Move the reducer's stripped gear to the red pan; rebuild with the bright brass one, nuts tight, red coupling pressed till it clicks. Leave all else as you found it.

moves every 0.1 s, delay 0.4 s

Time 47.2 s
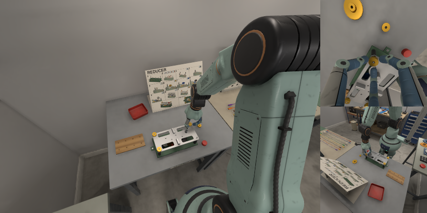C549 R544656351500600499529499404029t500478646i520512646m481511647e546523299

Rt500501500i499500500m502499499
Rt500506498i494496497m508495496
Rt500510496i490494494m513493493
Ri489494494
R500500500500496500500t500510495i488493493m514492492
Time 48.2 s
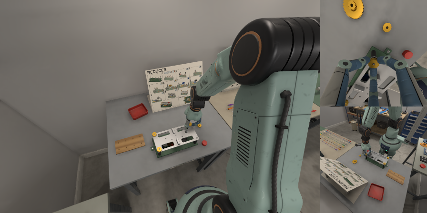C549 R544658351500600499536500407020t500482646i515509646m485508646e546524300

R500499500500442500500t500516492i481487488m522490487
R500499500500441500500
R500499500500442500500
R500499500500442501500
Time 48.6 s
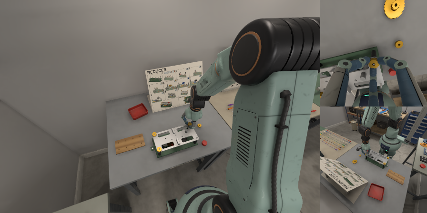C549 R544658351500600499594500465019t500482646i515510646m485507646e546524300

R500499500500442501500
R500499500500442500500
R500499500500442500500
R500499500500442500500
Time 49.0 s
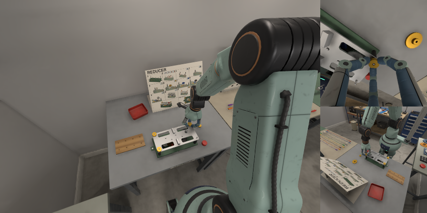C549 R544658351500600499586500551019t500483646i515510646m485507646e546524300

R500499500500442500500
R500499500500442500500
R500499500500441500500i482486487m522491487
R500499499500441500500
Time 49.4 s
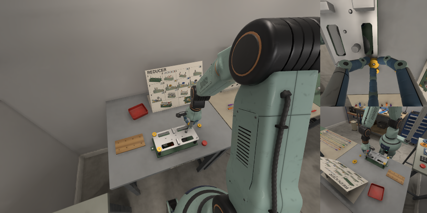C549 R545658351500600499515501599019t500483646i515510646m485507646e546524300

R500499499500442500500
R500499499500442500500
R500499499500442500500
R500499499500442500500i482486488m523492487
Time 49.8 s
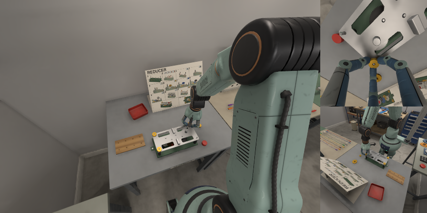C549 R545658351500600499432501574019t500483646i515509646m485507646e546524300

R500499499500441500500
R500499499500441500500
R500499499500441500500t500512494i486489491m517493491
R500499499500442500500t500504499i495496498m506497498
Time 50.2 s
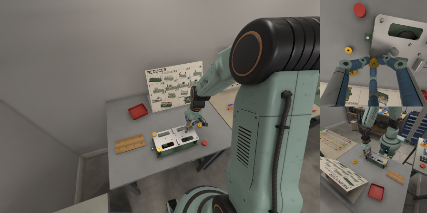C549 R545658351500600500400500494019t500482646i515509646m485507646e546524300

R500499499500450500500t500499500i501501500m499500500
R501499499500491500500t500497500i502502500m497502500
R501500499500536500500t500497499i503502499
R500500500500555500500
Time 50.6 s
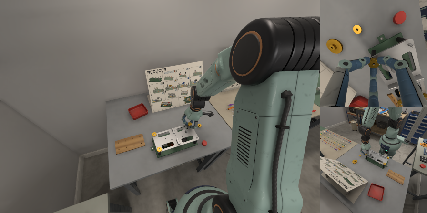C549 R544657351500600500442500419019t500482646i515509646m485508646e546524300

R500500500500558500500i501500500
R500500500499558500500
R500500500499558500500t500501500
R500500501500559500500m499500499
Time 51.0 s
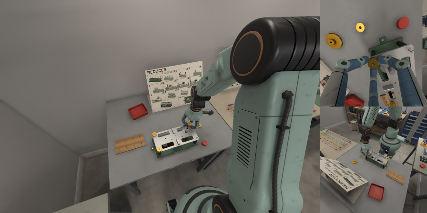C549 R545657351500600500436500423026t500479646i518511645m482510647e546524300

R500500500500558500500t500500501i501500501m498501500
R500500500500559500500
R500500500500559500500t500499500i501501500
R500500500500559500500t500499500i501501500
